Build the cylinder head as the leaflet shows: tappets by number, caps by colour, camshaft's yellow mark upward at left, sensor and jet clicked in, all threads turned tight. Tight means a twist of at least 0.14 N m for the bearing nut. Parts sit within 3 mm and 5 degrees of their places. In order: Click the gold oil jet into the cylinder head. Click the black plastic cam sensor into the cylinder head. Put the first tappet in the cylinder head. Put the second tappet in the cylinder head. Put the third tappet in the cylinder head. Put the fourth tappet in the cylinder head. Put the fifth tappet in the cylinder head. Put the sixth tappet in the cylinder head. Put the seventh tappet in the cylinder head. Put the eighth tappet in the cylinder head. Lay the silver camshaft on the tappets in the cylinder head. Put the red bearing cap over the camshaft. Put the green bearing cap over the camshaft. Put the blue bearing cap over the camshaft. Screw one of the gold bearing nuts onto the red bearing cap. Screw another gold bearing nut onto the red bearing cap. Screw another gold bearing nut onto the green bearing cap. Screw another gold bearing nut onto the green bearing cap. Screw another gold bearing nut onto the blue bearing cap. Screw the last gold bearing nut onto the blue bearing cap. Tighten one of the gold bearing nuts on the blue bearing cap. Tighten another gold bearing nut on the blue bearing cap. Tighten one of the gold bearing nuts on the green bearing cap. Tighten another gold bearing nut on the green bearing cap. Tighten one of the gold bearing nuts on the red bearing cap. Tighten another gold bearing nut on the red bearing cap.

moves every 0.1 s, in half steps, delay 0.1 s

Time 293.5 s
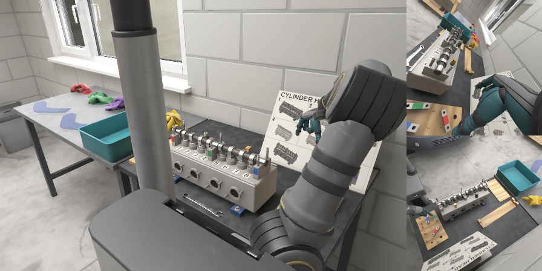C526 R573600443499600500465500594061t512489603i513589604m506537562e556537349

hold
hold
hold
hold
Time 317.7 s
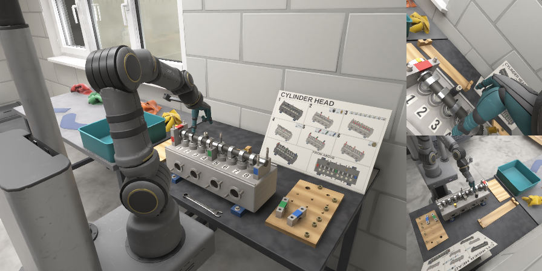C526 R498606484499600501563500578060t513490603i512588604m506536562e454532395

R608496410500496500500e487500481
R608498410500494498500e495500490
R608498410498494498500e506500498
R606500410498494498500e514498503
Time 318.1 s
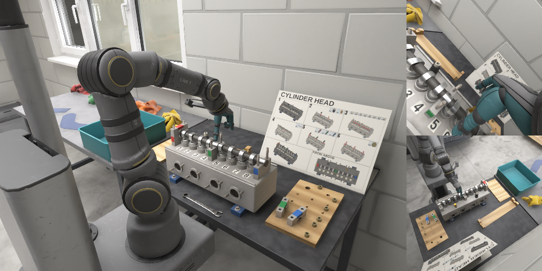C526 R517606468499600501560499580060t513490603i512588604m506536562e453532392

R606500410498494498500e525496508
R604500410498494498500e535496509
R604498410498494498500e547496509
R604508412498494500500e562498501
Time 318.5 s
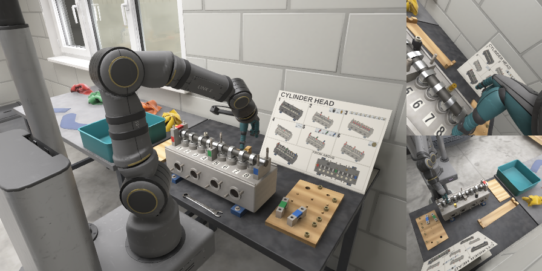C526 R536606452499600501558500582060t513490603i512588604m506536562e459532394

R602522412500494500500
R591550423500494500500
R570580439500494498500e601512450
R545608461498496498500e606522436
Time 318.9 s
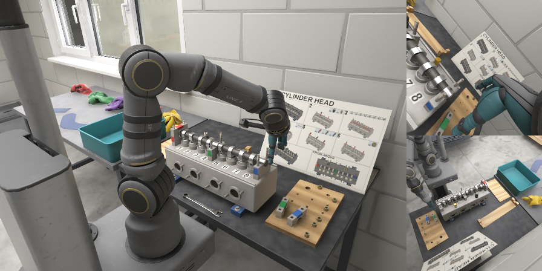C526 R552614438499600501554500584060t513490603i512588604m506536562e475532389

R525622480500496498500
R510622493500496498500
R502614500
R500590502
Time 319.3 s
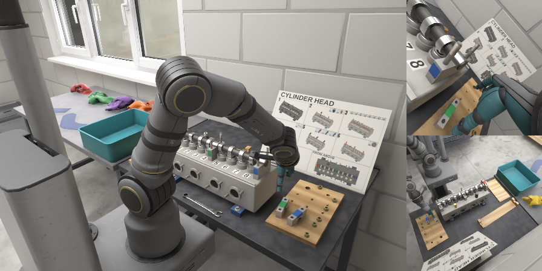C526 R555633435500600501552500585060t513490603i512588604m506536562e490537380

R498562502
R498536500
R500518500
R500508500
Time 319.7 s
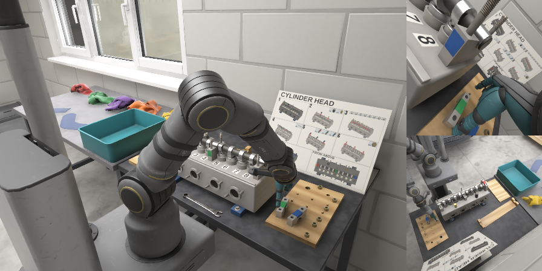C526 R555644435500600500552500585060t513490603i512588604m506536562e500544375

R502504502
hold
hold
hold
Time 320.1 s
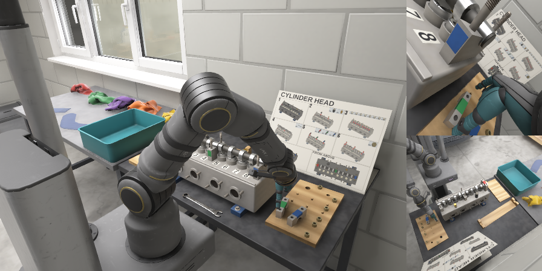C526 R555645435500600500552500585060t513490603i512588604m506536562e501544375

hold
hold
R498500500
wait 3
R500514502
R502530502
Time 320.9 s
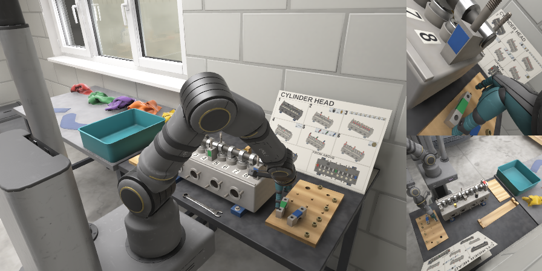C526 R555646435500600500552500585060t513490603i512588604m506536562e501544375

R502542500
R502542500500498500500
R500534500
R500524500
